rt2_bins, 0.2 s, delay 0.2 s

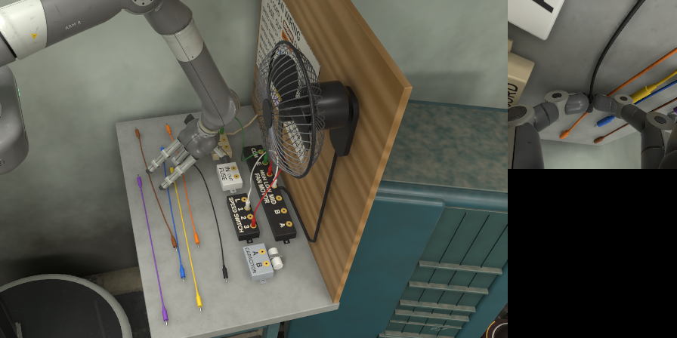R 551 152 6, -25 31 -92, -89 -46 9, 3, tips 0 -17 157, 30 119 162, 0 10 160, -30 115 165. Base. Camera 222 -960 1211, 30 61 -73, 93 -37 7

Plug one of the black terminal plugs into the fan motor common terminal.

0 128 128 138 128 128 128 255 128 127 128 128 124 130 128 130 130 128 124 131 128 128 128
